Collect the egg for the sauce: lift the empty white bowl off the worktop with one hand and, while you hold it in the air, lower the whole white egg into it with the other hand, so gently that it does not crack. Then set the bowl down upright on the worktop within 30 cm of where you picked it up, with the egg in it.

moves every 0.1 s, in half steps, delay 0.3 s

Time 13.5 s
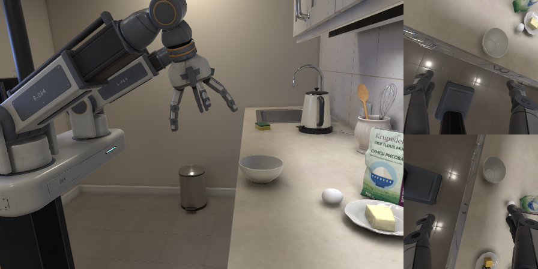C514 R501528413522592532595473513126t500425646i512574647m488574647e466482400 L503537510530593478512473404126t500575645i512426647m488426647e462491522

R498498500 L498498500
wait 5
R498496500
R496496501
hold
hold
hold
R515506500503508497500t500505500i500495500m500495500 L505500497498500500500t500495500i500505500m500505500
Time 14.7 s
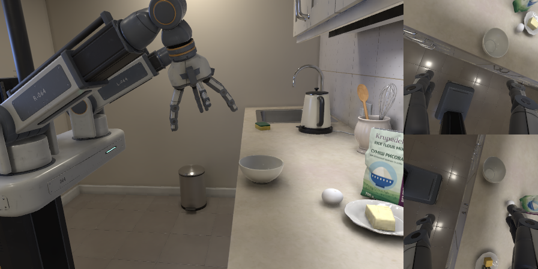C514 R501528413522592532595473513126t500425646i512574647m488574647e466482400 L503537510530593478512473404126t500575645i512426647m488426647e462491522

R532514502505518497500t500512500i500488500m500488500 L513502495t500488500i500512500m500512500
R549524504509526496500i500489500m500489500 L520506491496500501500t500488500i500512500m500512500
R558530508511530493500t500510499i500490499m500490499 L524508490495498503500t500490500i500511500m500511500
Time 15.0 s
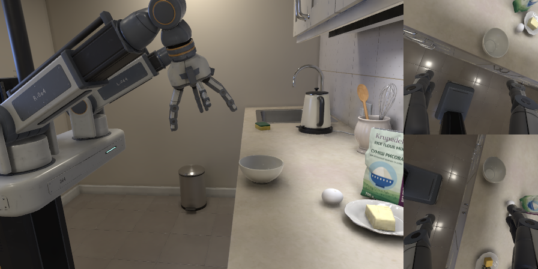C514 R501528413522592532595473513126t500425646i512574647m488574647e466482400 L503537510530593478512473404126t500575645i512426647m488426647e462491522

R562532509511534493500t500507499i500490499m500490499 L528512487493498504500t500493500i500511500m500511500
R562532509511536493500t500506500i500496500m500496500 L533514485493498504500t500495500i500511500m500511500
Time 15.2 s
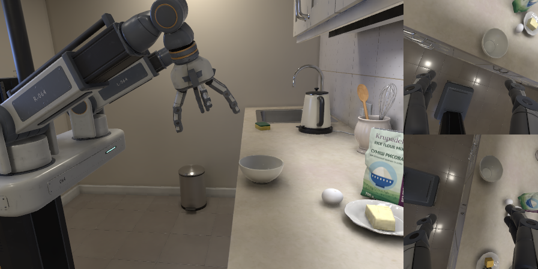C514 R504530413525591533596472506120t500431646i512568647m488568647e467484400 L505538510530593477513473405120t500570646i512432647m488432647e464491522

R564534508513536493500t500506500i500495500m500495500 L539516484491498504500t500495500i500511500m500511500
R564534508513536493500t500497501 L543516481491498504500t500494500i500511500m500511500
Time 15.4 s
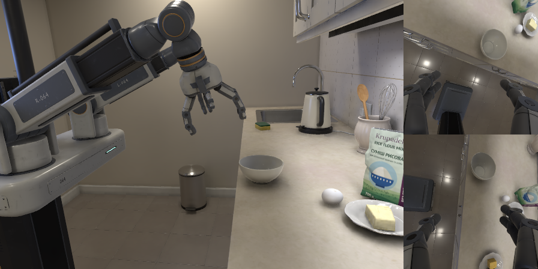C514 R513534414532589533595469492103t500439646i512559647m488559647e471489401 L508539508528593475514470405103t500561646i512441647m488441647e469492522

R564534508513536493500t500501501i500493500m500493500 L543520481491498504500t500492500i500511500m500511500
R562534509512536491500t500502500i500499500m500499500 L543520481489498505500t500492500i500511500m500511500
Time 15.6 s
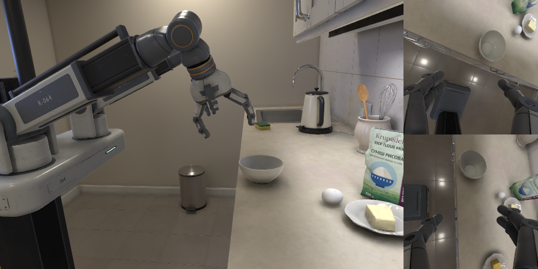C514 R518537415536587532593469481097t500442645i512556646m488556646e473491402 L511540507528592473515469406095t500558646i512446647m488446647e471493522

R562536509510536491500i500498500m500498500 L543522481489498505500t500491500i500505500m500505500
R562534509511534493500t500503499i500502500m500502500 L543522481489498505500t500491500i500505500m500505500
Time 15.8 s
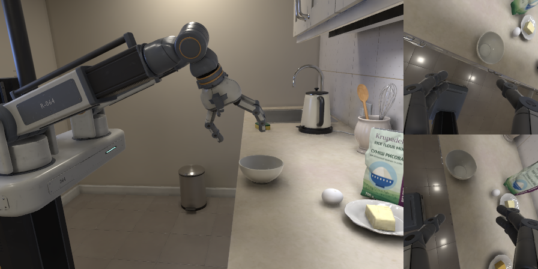C514 R527542416544585531588468464094t500442646i512553647m488553647e477498404 L517543504526592470516465408083t500554646i512454647m488454647e479495521

R562534509513534493500 L542524479489498505500t500491500i500504500m500504500
R560536509513536493500 L540526479491498504500t500491500
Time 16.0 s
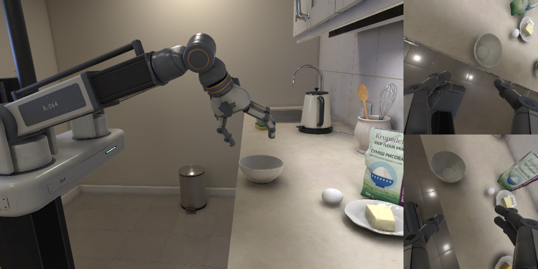C514 R534546417550582528581467452090t500444646i512551647m488551647e480502406 L522546502524591466518462409071t500549646i512461647m488461647e484498521

R560538508511536493500 L538528480491498504500t500496499i500507499m500507499
R562538507510536491500 L536530479489498505500t500498500i500501500m500501500
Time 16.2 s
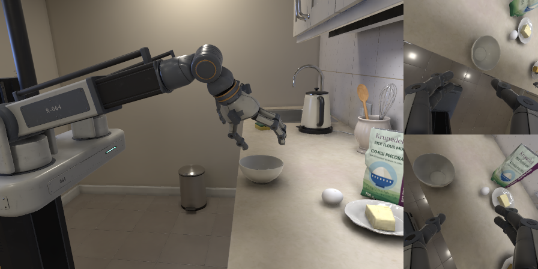C514 R541550418555580525574468441089t500446646i512552647m488552647e484506408 L526548500522590463519458411064t500544646i512462647m488462647e490500521

R560538508512536491500 L532530479489498505500t500498500
R560538508513536493500 L528530480491498504500
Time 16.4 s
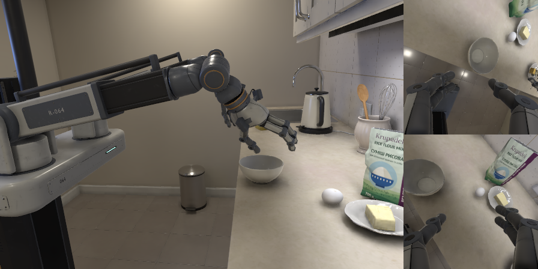C514 R548554419560577521565469430089t500446645i512553647m488553647e488511411 L531552498521589460521456413057t500538646i512465647m488465647e495503521

R560540508511536493500 L522528482492498502500
R558542508511534493500 L516526483492498502500
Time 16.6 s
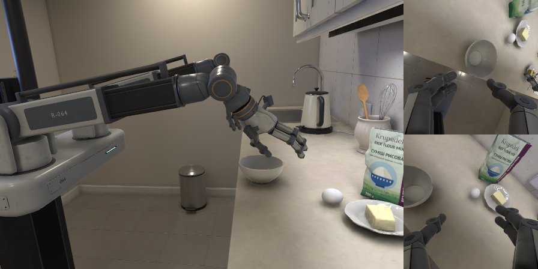C514 R555558419564575516554471421089t500446645i512553647m488553647e492516414 L535555495519588456522453415054t500538646i512467647m488467647e499506521

R553544507511534493500 L511524487495500503500
R550542504511532493500 L508520490495500503500
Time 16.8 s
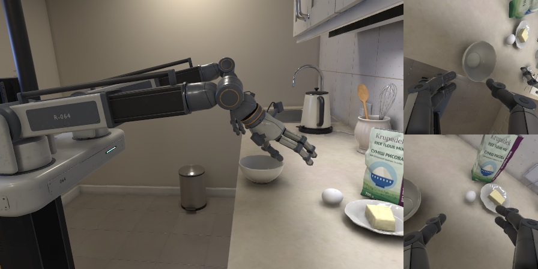C514 R562563420568573511542473413089t500446645i512553647m488553647e496521417 L538559493518587454524451416053t500536646i512466647m488466647e503510520

R538536503509526494500 L502516493
R525526502507520496500 L499512496498498500500
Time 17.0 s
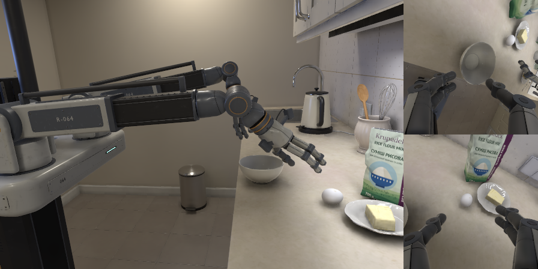C514 R567566421570571506534475409089t500446645i512553647m488553647e499523419 L539561492517586452524449418053t500536646i512466647m488466647e504511520

R511514501503512497500 L499504496
hold
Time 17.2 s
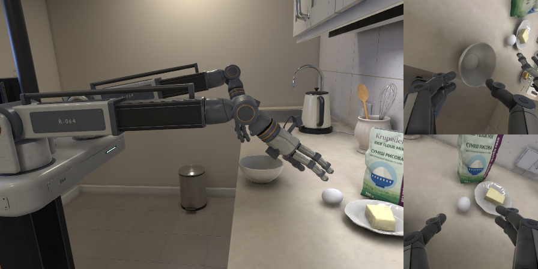C514 R574572421572569500519479404089t500446645i512553647m488553647e505530423 L541564491516585450525447419053t500536646i512466647m488466647e506514520

hold
hold
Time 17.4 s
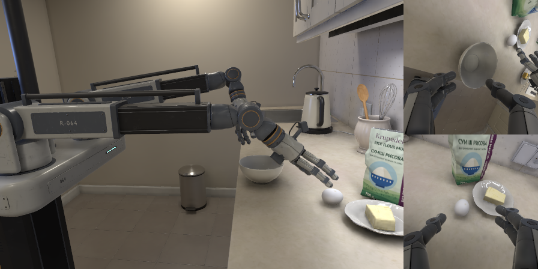C514 R576575421573569497514481403089t500446645i512553647m488553647e506531424 L541565490516585450526447419053t500536646i512466647m488466647e506515520

hold
hold
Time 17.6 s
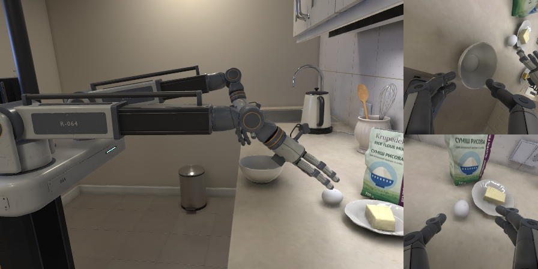C514 R576575421573568496512481403089t500446645i512553647m488553647e506532424 L541565490516585450526447419053t500536646i512466647m488466647e506515519

L496494501
R498496500
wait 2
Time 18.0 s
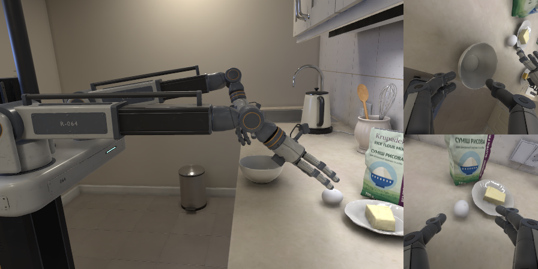C514 R576575421573568496512481403089t500446645i512553647m488553647e506532424 L541565490516585450526447419053t500536646i512466647m488466647e506515519

R503506512500504502500t500505500i500495500m500495500 L497512503t500495500i500505500m500505500
R508516523500508502500 L495530505
R516532529500512502500i500495500m500495500 L497546503498502500500t500494500i500505500m500505500
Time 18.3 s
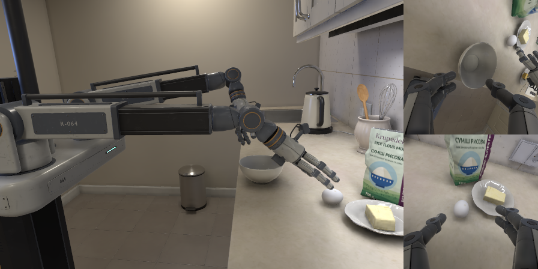C514 R576575421573568496512481403089t500446645i512553647m488553647e506532424 L541565490516585450526447419053t500536646i512466647m488466647e506515520

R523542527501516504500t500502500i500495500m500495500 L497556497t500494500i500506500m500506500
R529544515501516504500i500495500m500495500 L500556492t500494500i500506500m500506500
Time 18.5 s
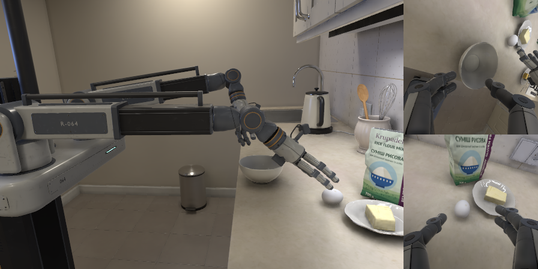C514 R577577423572569494510481402083t500450645i512549647m488549647e508534427 L540568491516585450526447419047t500533646i512469647m488469647e505518520

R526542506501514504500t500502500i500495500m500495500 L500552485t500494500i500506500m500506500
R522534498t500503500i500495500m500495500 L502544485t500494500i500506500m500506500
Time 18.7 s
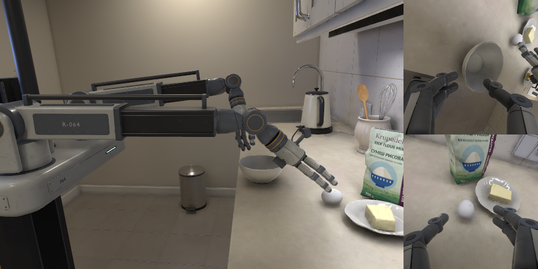C514 R580582426571570490504482402079t500451645i512547647m488547647e511537431 L540574491516585449525447419041t500530646i512471647m488471647e506523520

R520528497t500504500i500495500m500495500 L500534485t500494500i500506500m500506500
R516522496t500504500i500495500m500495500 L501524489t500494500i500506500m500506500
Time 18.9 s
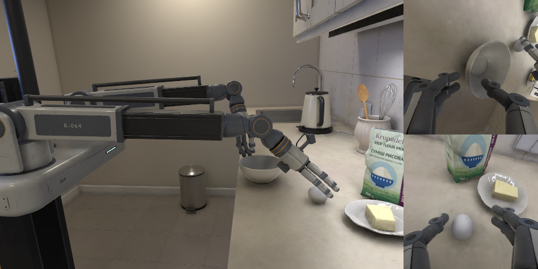C514 R583587427569571487499482402075t500452645i512544647m488544647e515541434 L541580489515584449525446419034t500526646i512475647m488475647e506528519

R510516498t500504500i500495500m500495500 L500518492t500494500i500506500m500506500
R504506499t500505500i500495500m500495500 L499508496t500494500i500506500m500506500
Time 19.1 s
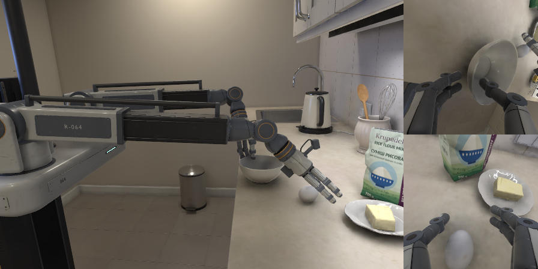C514 R585590427569571486498482402072t500453645i512542647m488542647e517542434 L541584488515584449525447419028t500523646i512477647m488477647e506530518

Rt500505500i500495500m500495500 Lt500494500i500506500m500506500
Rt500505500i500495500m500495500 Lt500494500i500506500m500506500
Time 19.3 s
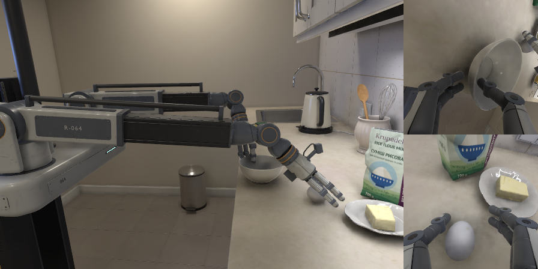C514 R586592426569571486498482402067t500456645i512539647m488539647e519545434 L541586487515585449525447419021t500519646i512481647m488481647e507532517

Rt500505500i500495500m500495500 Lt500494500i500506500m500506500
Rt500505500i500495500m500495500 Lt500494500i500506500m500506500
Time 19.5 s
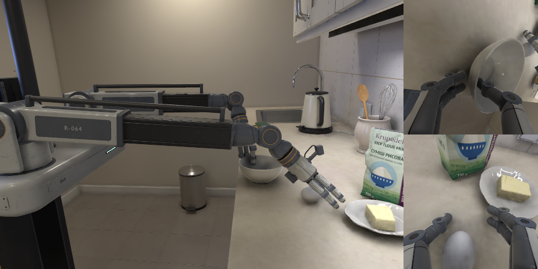C514 R587593426569571486498482402059t500459645i512536647m488536647e520546434 L541587487516585449525447419012t500515646i512485647m488485647e507534517

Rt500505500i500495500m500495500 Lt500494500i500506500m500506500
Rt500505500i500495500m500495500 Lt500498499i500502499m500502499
